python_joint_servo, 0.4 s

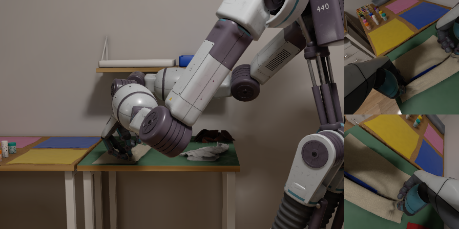R joints 60 4 -48 62 25 -82 3, 779 29 794, -25 -35 -90, 79 46 -40, 7, tips 21 43 153, 31 71 154, 5 72 154. L joints 31 30 -25 102 27 -90 63, 631 208 794, -24 -35 -91, -79 -47 39, 0, tips 21 -46 154, 31 -63 155, 6 -61 154. Torso joints 540. Base. Camera -784 1398 1202, 69 -71 -14, -72 -70 -1
right.servo_j([1.049, 0.075, -0.836, 1.075, 0.440, -1.424, 0.052])
right.gripper.move(0.007)
right.move_thumb(0.021, 0.043, 0.153)
right.move_index(0.031, 0.071, 0.154)
right.move_middle(0.005, 0.072, 0.154)
left.servo_j([0.539, 0.516, -0.432, 1.774, 0.470, -1.562, 1.096])
left.gripper.move(0.000)
left.move_thumb(0.021, -0.046, 0.154)
left.move_index(0.031, -0.063, 0.155)
left.move_middle(0.006, -0.061, 0.154)
torso.move(0.540)
base.move(0.000, 0.000, 0.000)

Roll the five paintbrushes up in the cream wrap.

right.gripper.move(0.027)
right.move_thumb(0.021, 0.034, 0.153)
right.move_index(0.030, 0.082, 0.155)
right.move_middle(0.005, 0.082, 0.154)
left.move_thumb(0.024, -0.068, 0.146)
left.move_index(0.029, -0.049, 0.149)
left.move_middle(0.006, -0.058, 0.152)
